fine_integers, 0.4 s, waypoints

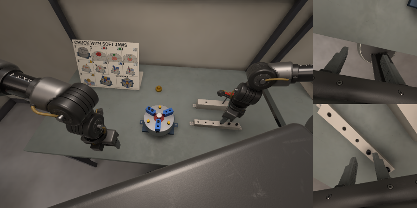R 314 -454 916, 0 0 -100, 57 -82 0, 33. L 331 120 973, 0 0 -100, -38 -92 0, 69. Base. Head -17 56. Camera 117 -22 1514, 54 -17 -82, -30 -96 0
31439,-45367,91627,-29971,-9412,8,3331,33130,12011,97326,30800,-6134,56,6947,0,0,0,-3011,9700

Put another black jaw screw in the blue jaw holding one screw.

31230,-46593,90640,-29821,-10007,-94,3331,33217,12074,97292,30798,-6133,48,6947,-3,-2,1,-3004,9699
